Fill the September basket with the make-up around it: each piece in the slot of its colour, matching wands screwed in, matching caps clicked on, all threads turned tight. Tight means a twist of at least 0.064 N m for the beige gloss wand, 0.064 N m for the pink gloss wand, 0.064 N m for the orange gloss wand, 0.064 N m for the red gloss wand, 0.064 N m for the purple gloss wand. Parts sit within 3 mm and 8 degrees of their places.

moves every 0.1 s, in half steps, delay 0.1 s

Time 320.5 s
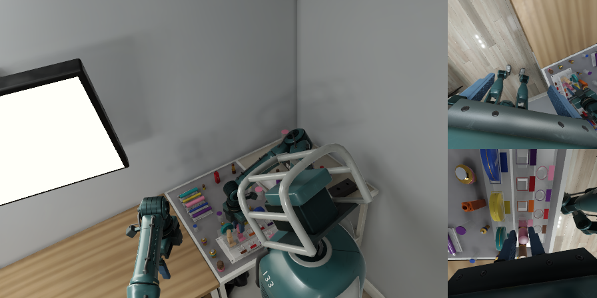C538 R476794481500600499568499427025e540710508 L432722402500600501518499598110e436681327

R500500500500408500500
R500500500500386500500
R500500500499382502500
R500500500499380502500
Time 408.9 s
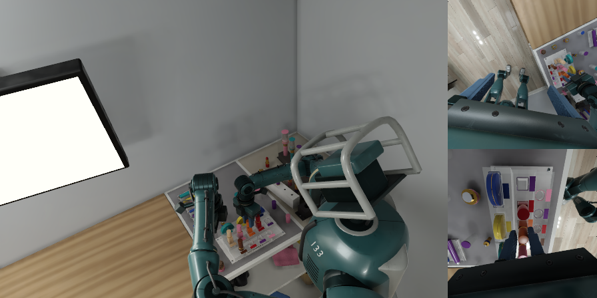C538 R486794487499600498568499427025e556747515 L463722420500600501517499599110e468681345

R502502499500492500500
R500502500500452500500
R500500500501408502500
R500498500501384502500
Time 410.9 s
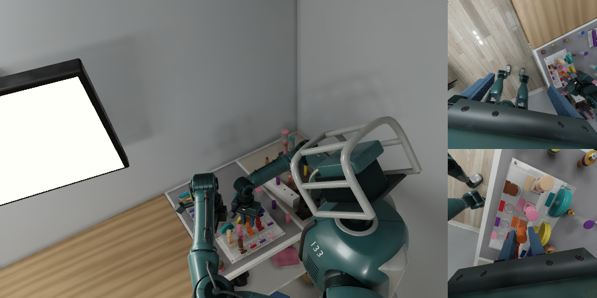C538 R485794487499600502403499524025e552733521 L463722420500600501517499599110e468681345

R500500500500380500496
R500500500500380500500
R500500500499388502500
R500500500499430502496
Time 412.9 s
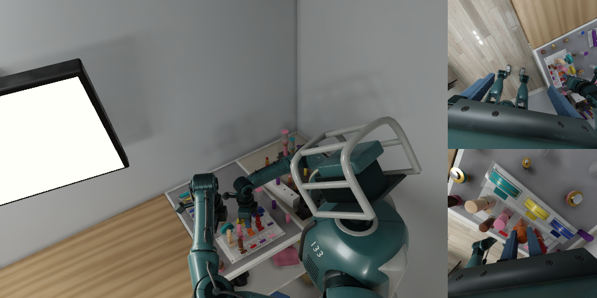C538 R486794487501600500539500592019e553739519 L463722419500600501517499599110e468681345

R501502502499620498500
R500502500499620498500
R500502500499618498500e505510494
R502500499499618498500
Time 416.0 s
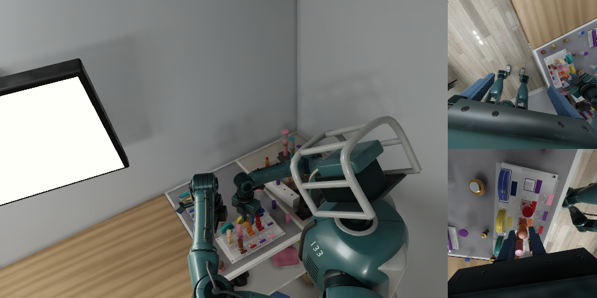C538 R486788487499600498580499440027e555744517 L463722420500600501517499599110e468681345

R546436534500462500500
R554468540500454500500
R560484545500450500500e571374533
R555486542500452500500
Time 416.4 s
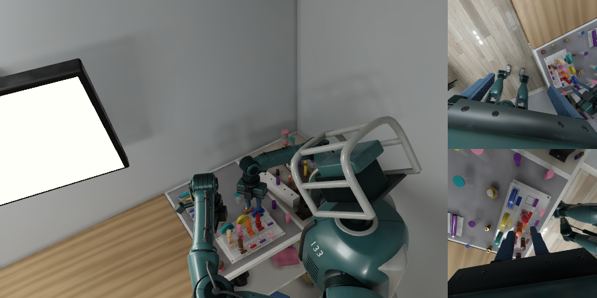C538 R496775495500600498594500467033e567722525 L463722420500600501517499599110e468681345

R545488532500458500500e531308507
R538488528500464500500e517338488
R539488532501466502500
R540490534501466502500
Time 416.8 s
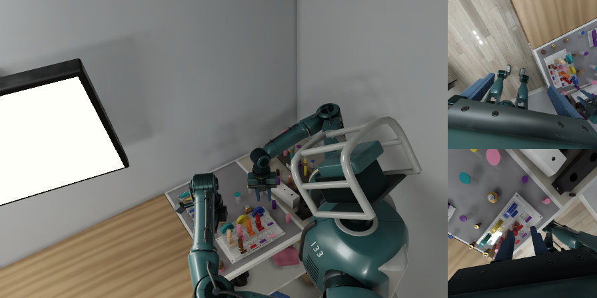C538 R506772501501600499600499497033e573688523 L463722419500600501517499599110e468681345

R552488541500456500500
R571482556500438500500
R587478565501424502500e568430450
R594478569502418501500e577450449
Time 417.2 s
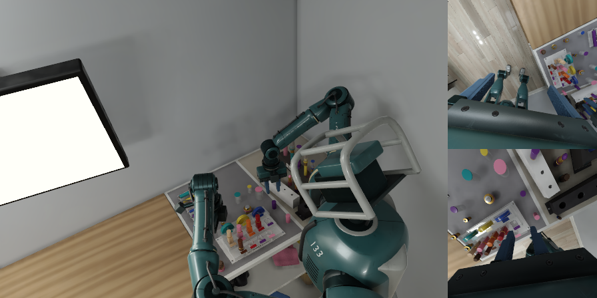C538 R519769511501600499594500534033e583671515 L463722420500600501517499599110e468681345

R594480569502418499500e583482456
R596478573502416499500e593508457
R596478573500414500500e590518458
R597482573500412500500e571514459
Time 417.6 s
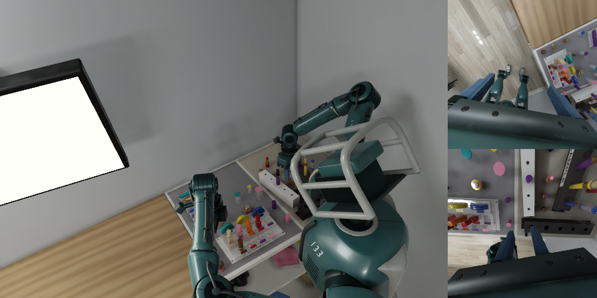C538 R539764526500600500559500581033e602671505 L463722420500600501517499599110e468681345

R600484574502412499500e557512462
R600490574502410499500
R601496576502410499500
R601506576502410499500
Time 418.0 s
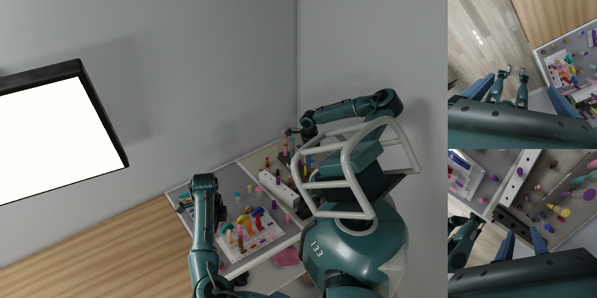C538 R561762541500600500498500600033e613675497 L463722419500600501517499599110e468681345

R595520571502414499500
R576554556502432499500
R555588544502448499500
R542610533502460499500
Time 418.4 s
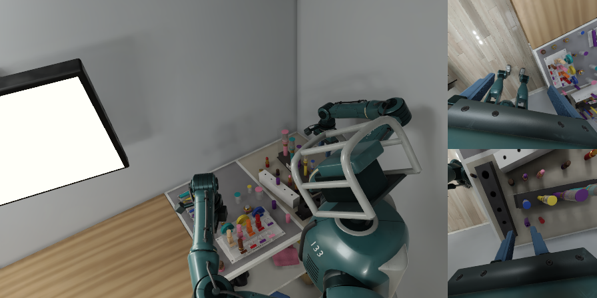C538 R579770554499600499447500585033e617685499 L464722419500600501517499599110e468681345

R534614529502466499500
R525598522501476498500
R514572512501486498500
R506538505502494499500
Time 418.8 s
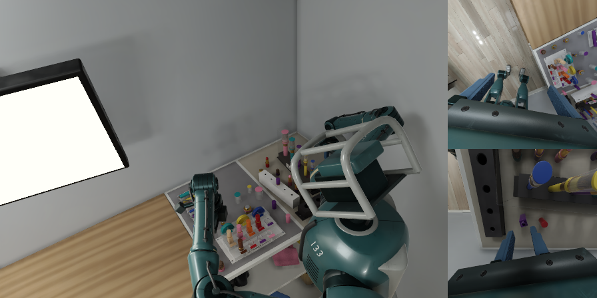C538 R586791559500600499430501571033e614695505 L464722420500600501517499599110e468681345

hold
R500500500
hold
hold
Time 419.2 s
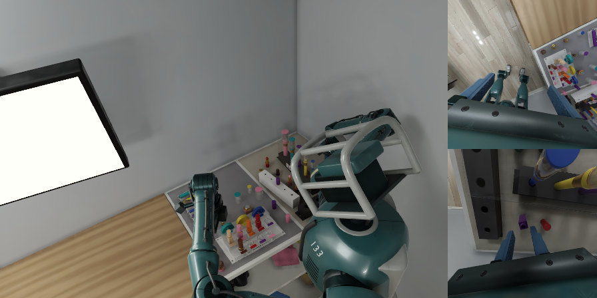C538 R587794560500600500429500570033e614696505 L463722420500600501517499599110e468681345

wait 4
R493508498500498500500
R488518495499494498500
R489526497
R496528499500498500496
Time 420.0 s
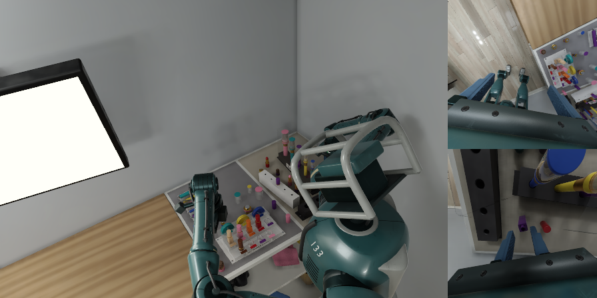C538 R585797559501600500427501568033e612697507 L463722419500600501517499599110e468681345

R500530500
R500530500
R500524500500500500496
R500516500
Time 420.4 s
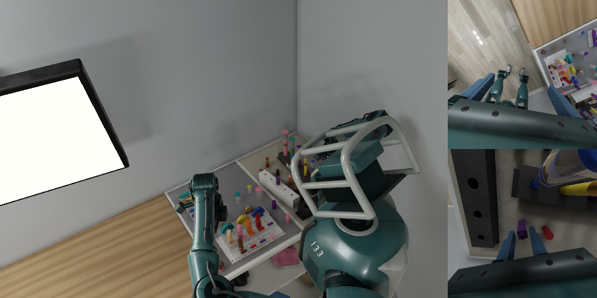C538 R585803559500600499427501568025e611700509 L464722420500600501517499599110e468681345

R500508500500500500496
R500504500
R500502500500500500496
R500500500
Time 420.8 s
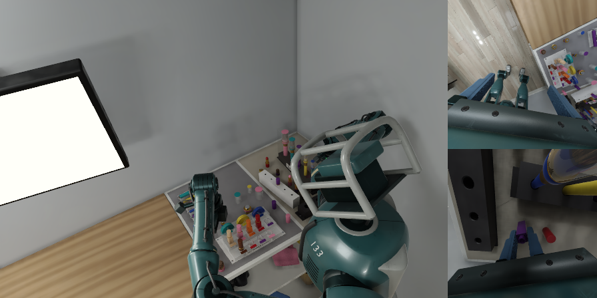C538 R585805559500600499427501568019e610700509 L463722419500600501517499599110e468681345

R500494500500502500496
R498472499
R496442495500504500500
R491410492500506500500
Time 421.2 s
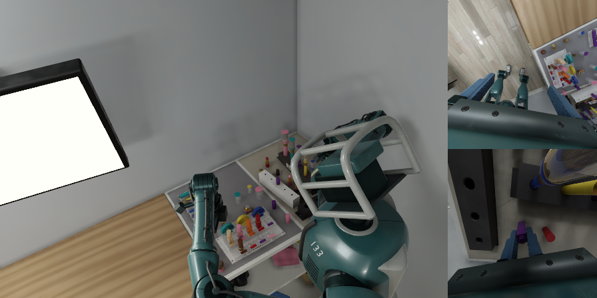C538 R584801559500600500427501569019e612697507 L463722420500600501517499599110e468681345

R488386487500508500500
R481378485500512500500
R478378482498516501500
R473378479498518501500
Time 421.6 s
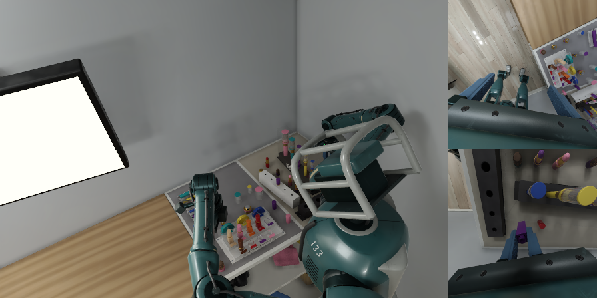C538 R581777556501600500433500574019e616685500 L463722419500600501517499599110e468681345

R470380476498520501500
R463394469498524501500
R452414460498532501500
R431452444498548501500
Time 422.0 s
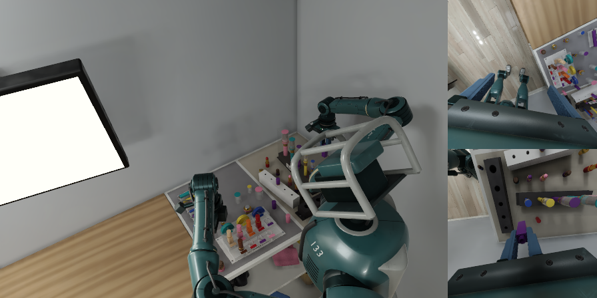C538 R574753551501600500446500584019e617675494 L463722419500600501517499599110e468681345

R412490431498560501500
R404518427500564500500
R406532426498564501500
R411546427498564501500
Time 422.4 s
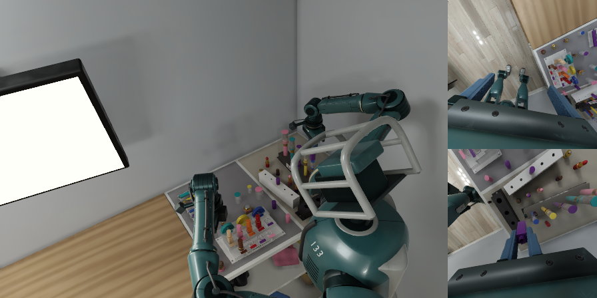C538 R556752537501600500486500599019e610669497 L463722419500600501517499599110e468681345

R413556428498562501500
R414560430501560502500
R414560430501560502500
R414560430500562500500e428544566
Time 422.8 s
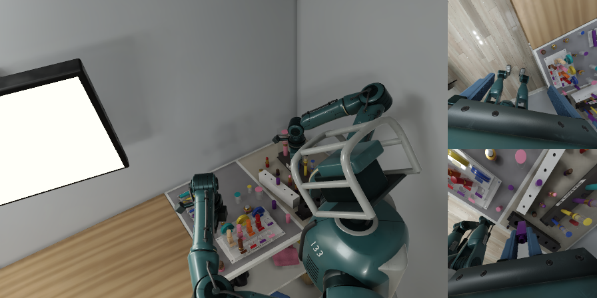C538 R537763522500600500529500596019e596670508 L463722420500600501517499599110e468681345

R412560431498562501500
R414560432498562501500
R416560431500562500500
R422562436500558500500
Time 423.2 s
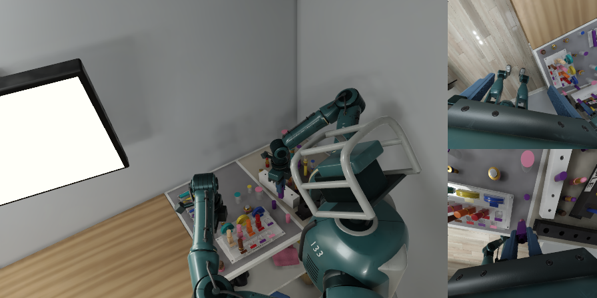C538 R518776507500600500568500574019e580688522 L463722420500600501517499599110e468681345

R431562446500550500500
R455560463500532500500
R480550483500514500500
R496528495
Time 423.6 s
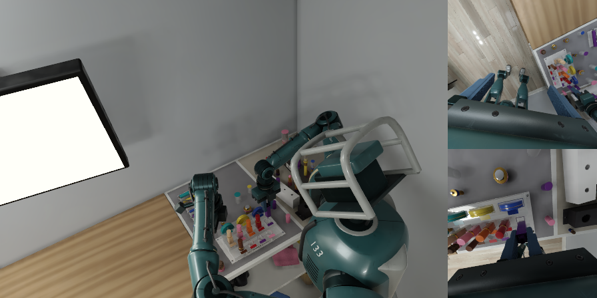C538 R506789498500600500586500551019e570710526 L463722420500600501517499599110e468681345

R499510498
hold
hold
hold
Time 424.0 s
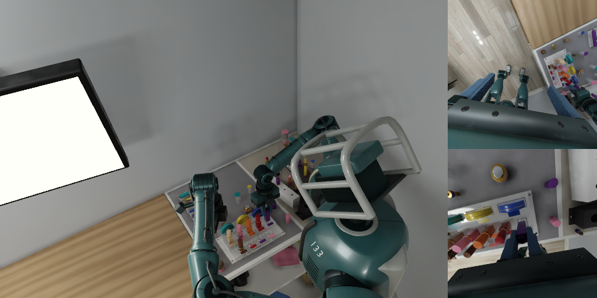C538 R506792498500600500587500550019e570711526 L463722420500600501517499599110e468681345

R502504501501500502500
R503510503
R502516501
R500520500
R500524500
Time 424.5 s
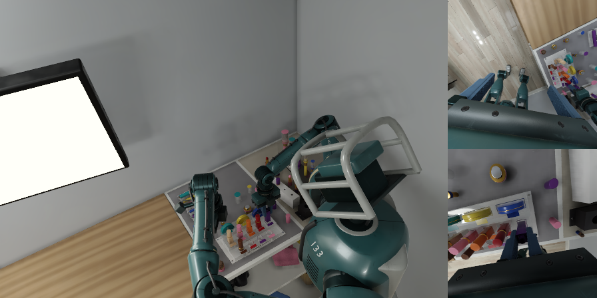C538 R506794498500600500587500550019e570712526 L463722420500600501517499599110e468681345

R500526500
R500528500
R500528500
R500522500
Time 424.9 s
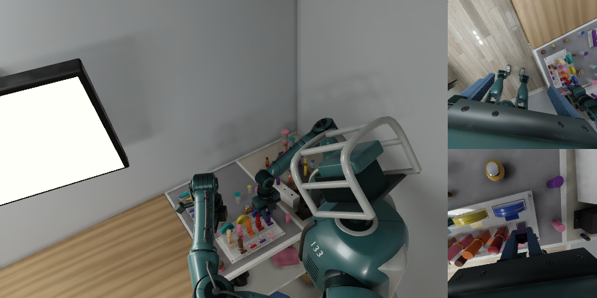C538 R506800498499600500587500550019e569715526 L463722419500600501517499599110e468681345

R500512500
hold
hold
R500502500502500499510
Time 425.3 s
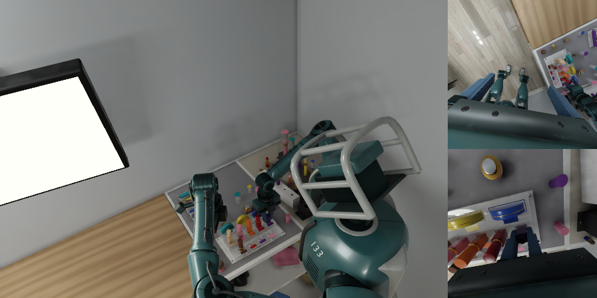C538 R506802498499600500587500550019e569716526 L464722419500600501517499599110e468681345

R500502500502500499508
hold
hold
hold
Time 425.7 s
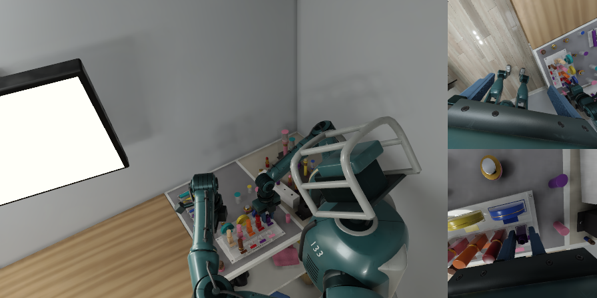C538 R506802498500600501587500550027e568717526 L463722419500600501517499599110e468681345

hold
R500472500
R501444502
R503422510500494500500
R506418521498484501506
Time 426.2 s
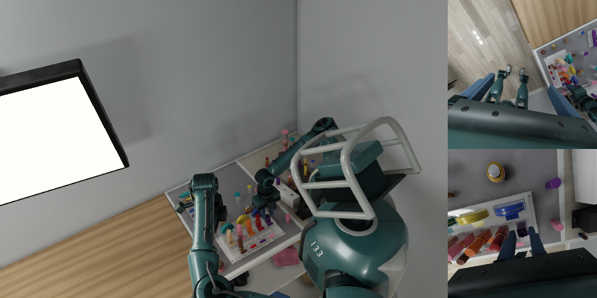C538 R506792499500600501586500551027e570710526 L463722419500600501517499599110e468681345

R516442554498460501500
R528474586500436500500
R537498606500424500500
R536504612501418502500e525448486
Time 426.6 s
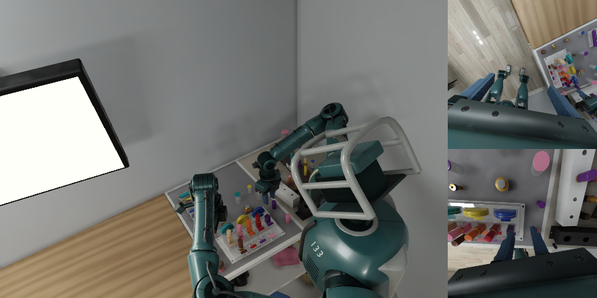C538 R512785515500600500559500581033e577693524 L464722420500600501517499599110e468681345

R536504612501416502500e522468489
R536504612501416502500
R538506610502416499500
R535510602502422499500
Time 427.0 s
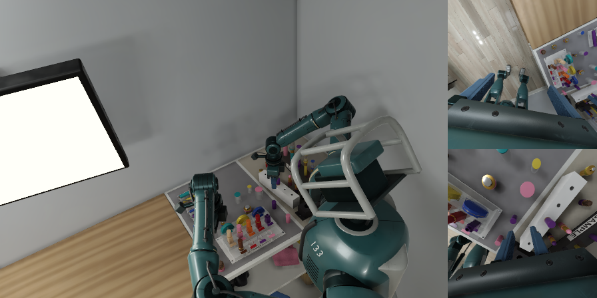C538 R520786538499600499503501600033e580689522 L464722419500600501517499599110e468681345

R524518572502444499500
R512524540502468499500
R505518515500486500500
hold
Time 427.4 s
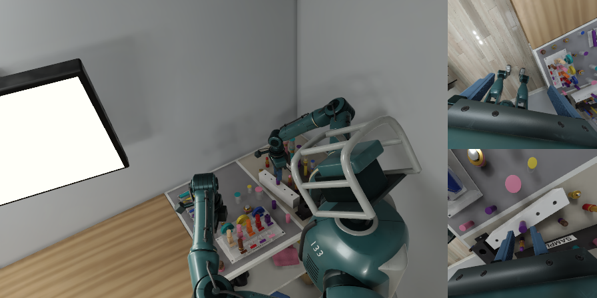C538 R524789549500600499475501597033e580692523 L463722420500600501517499599110e468681345

hold
hold
hold
R499506498504500499500
R499516496504500499496
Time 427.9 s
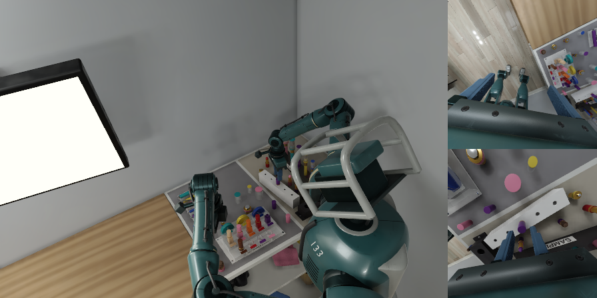C538 R524790549500600500475500597033e579692523 L463722420500600501517499599110e468681345

R499530498
R500538500502500499496
R500532500
R500522500500500500496
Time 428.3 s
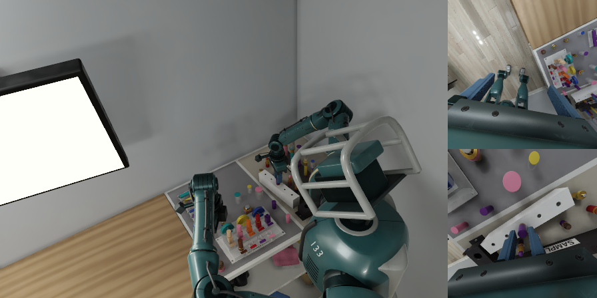C538 R524796548500600501475499597025e578695524 L463722420500600501517499599110e468681345

hold
R500504500500500500496
hold
R500500500500500500496
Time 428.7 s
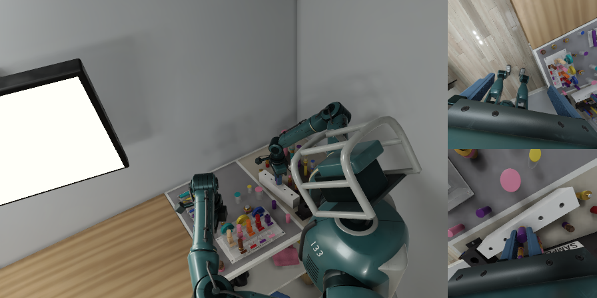C538 R524798548500600502475499597019e577696524 L463722419500600501517499599110e468681345

R500496500
R500472500
R499442498500498500500
R498414494500492500500
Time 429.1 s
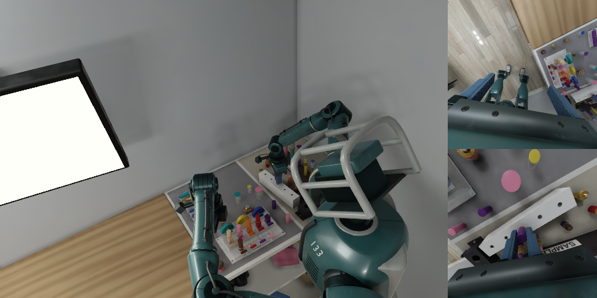C538 R524792548500600502474499597018e579693523 L463722420500600501517499599110e468681345

R496404489500482500500
R491428471500452500500
R483460451500420500500
R479484439500402500500
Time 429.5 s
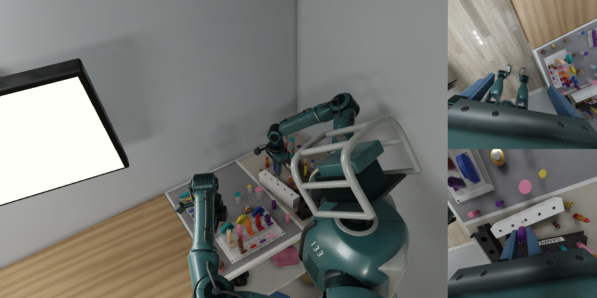C538 R522777542500600502444498583018e583685520 L464722419500600501517499599110e468681345

R478492436500394500500
R478494434500392500500
R478496434500390500500
R480496433499392498500
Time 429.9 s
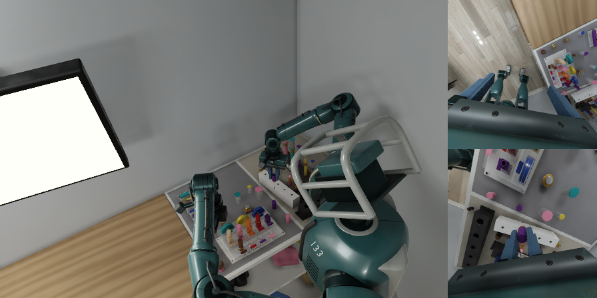C538 R517775529499600502402499518018e583686521 L463722419500600501517499599110e468681345

R478496434499392498500
R478496434498392501500
R480496433498392501500
R480496433500392500500
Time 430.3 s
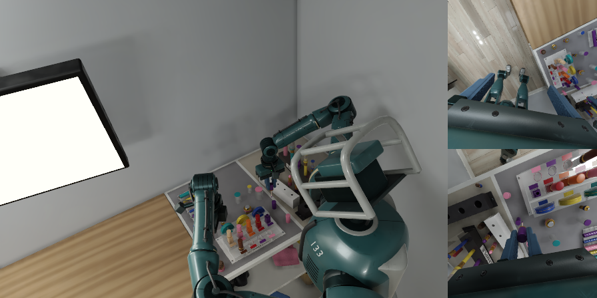C538 R512775516500600500413500451018e581689522 L463722420500600501517499599110e468681345

R480498435500392500500
R478498436500394500500
R479502439500400500500
R487512456500428500500
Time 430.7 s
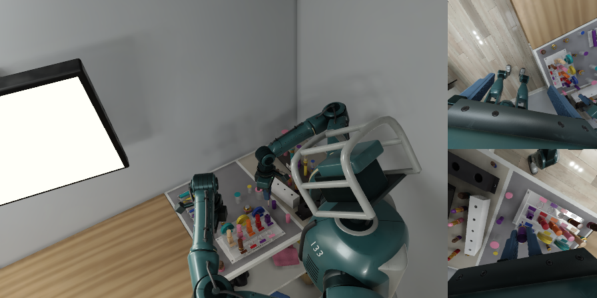C538 R508774502500600501473501404018e577696524 L463722420500600501517499599110e468681345

R493522477498460501500
R497518490498482501500
hold
hold
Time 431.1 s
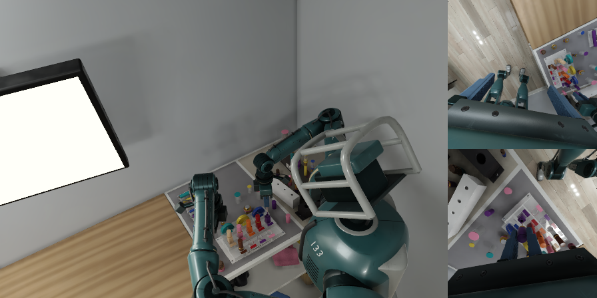C538 R506777498500600500501500400018e573703526 L463722420500600501517499599110e468681345

hold
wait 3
R499504502502500499500
R499508502
R499516502
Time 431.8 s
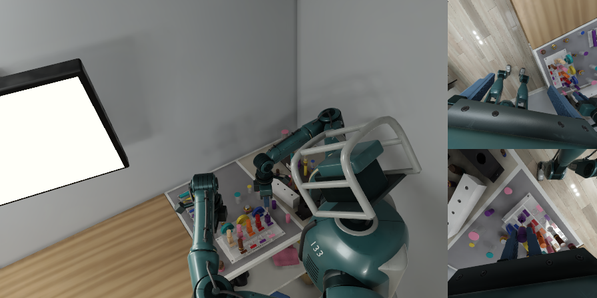C538 R506778498500600501500501400018e573704526 L463722419500600501517499599110e468681345

R500524500501500502500
R500536500
R500546500
R499548502
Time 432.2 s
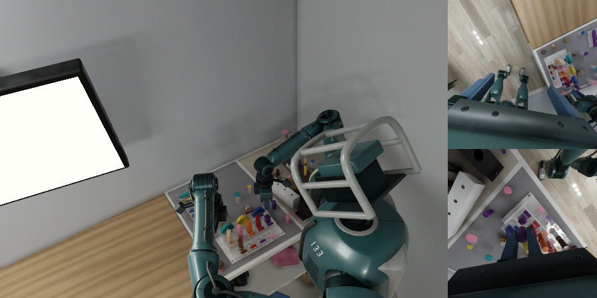C538 R506783498499600501501501400018e572705526 L463722419500600501517499599110e468681345

R498542501
R500526500
hold
hold
